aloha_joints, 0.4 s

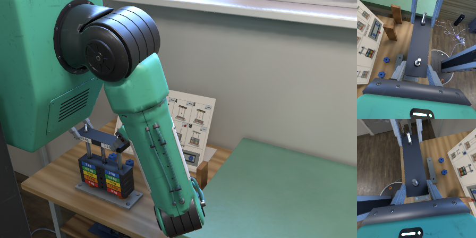R joints 5 14 -38 110 43 -77 134, 397 40 242, 0 64 -77, 100 -1 -1, 56. L joints -2 43 -24 113 74 -71 -64, 399 197 242, -2 -65 -76, -100 1 1, 56. Torso joints 913. Base. Camera -443 -647 920, 77 42 -48, 48 -88 -1
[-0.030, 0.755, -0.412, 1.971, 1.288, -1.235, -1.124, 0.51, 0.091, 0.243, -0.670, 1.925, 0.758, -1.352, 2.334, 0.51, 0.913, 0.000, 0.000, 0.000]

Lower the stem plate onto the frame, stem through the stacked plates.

[-0.039, 0.723, -0.442, 1.881, 1.271, -1.192, -1.200, 0.42, 0.065, 0.245, -0.674, 1.840, 0.759, -1.269, 2.258, 0.42, 0.914, 0.000, 0.000, 0.000]
